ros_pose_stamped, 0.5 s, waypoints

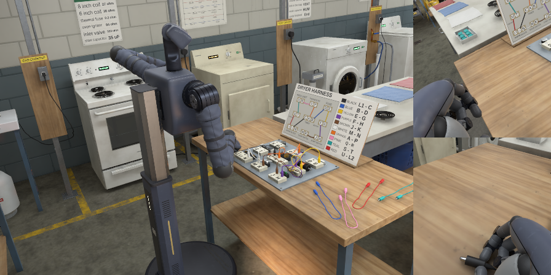R 371 112 -11, -14 50 -86, 96 27 0, 1, tips 18 34 106, 19 56 108, 7 44 67, -10 40 60, -21 40 54. L 319 432 271, -6 -34 -94, -99 17 0, 14, tips 17 -27 106, 17 -67 108, 6 -44 74, -10 -40 66, -22 -39 60. Base. Camera -617 -1501 865, 44 82 -38, 86 -50 -8
right_pose: {position: {x: 0.3710, y: 0.1120, z: -0.0113}, orientation: {x: -0.583, y: -0.766, z: -0.162, w: 0.215}}
right_gripper: {position: 0.0007}
right_thumb: {thumb_x: 0.0177, thumb_y: 0.0342, thumb_z: 0.1060}
right_index: {index_x: 0.0186, index_y: 0.0559, index_z: 0.1079}
right_middle: {middle_x: 0.0067, middle_y: 0.0439, middle_z: 0.0675}
right_ring: {ring_x: -0.0098, ring_y: 0.0404, ring_z: 0.0596}
right_little: {little_x: -0.0211, little_y: 0.0395, little_z: 0.0543}
left_pose: {position: {x: 0.3195, y: 0.4322, z: 0.2711}, orientation: {x: 0.635, y: -0.753, z: 0.112, w: 0.132}}
left_gripper: {position: 0.0138}
left_thumb: {thumb_x: 0.0169, thumb_y: -0.0267, thumb_z: 0.1064}
left_index: {index_x: 0.0171, index_y: -0.0674, index_z: 0.1081}
left_middle: {middle_x: 0.0064, middle_y: -0.0437, middle_z: 0.0741}
left_ring: {ring_x: -0.0096, ring_y: -0.0399, ring_z: 0.0656}
left_little: {little_x: -0.0217, little_y: -0.0392, little_z: 0.0596}
base: {forward: 0.0000, left: 0.0000, turn_left: 0.000}

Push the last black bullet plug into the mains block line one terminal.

right_pose: {position: {x: 0.3724, y: 0.1024, z: 0.0455}, orientation: {x: -0.585, y: -0.785, z: -0.122, w: 0.164}}
right_gripper: {position: 0.0000}
right_thumb: {thumb_x: 0.0191, thumb_y: 0.0485, thumb_z: 0.0987}
right_index: {index_x: 0.0216, index_y: 0.0423, index_z: 0.0994}
right_middle: {middle_x: 0.0067, middle_y: 0.0450, middle_z: 0.0631}
right_ring: {ring_x: -0.0097, ring_y: 0.0421, ring_z: 0.0562}
right_little: {little_x: -0.0213, little_y: 0.0411, little_z: 0.0516}
left_pose: {position: {x: 0.3196, y: 0.4321, z: 0.2711}, orientation: {x: 0.635, y: -0.753, z: 0.112, w: 0.132}}
left_gripper: {position: 0.0143}
left_thumb: {thumb_x: 0.0165, thumb_y: -0.0272, thumb_z: 0.1066}
left_index: {index_x: 0.0168, index_y: -0.0674, index_z: 0.1081}
left_middle: {middle_x: 0.0064, middle_y: -0.0437, middle_z: 0.0743}
left_ring: {ring_x: -0.0097, ring_y: -0.0400, ring_z: 0.0652}
left_little: {little_x: -0.0207, little_y: -0.0395, little_z: 0.0599}
